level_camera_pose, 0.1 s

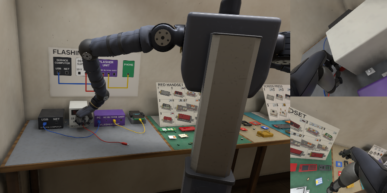R 500 224 1202, 0 100 0, 18 0 98, 96, tips 15 -12 123, 21 106 124, 4 106 125, -13 107 122, -28 104 102. L -317 512 1093, -1 100 5, 95 0 30, 0, tips 15 -38 106, 19 -52 109, 6 -45 63, -10 -43 56, -22 -42 51. Base. Camera 1341, 2 27 96, 100 -8 0
R625556550500600500518500598096t500500500i500500500m500500500r500500500l500500500 L421628523499600505595500530000t500500500i500500500m500500500r500500500l500500500 B500500500

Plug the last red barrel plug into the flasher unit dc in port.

R625556551500600500518500598096 L421628525499600505595499530000t504486492i504514490
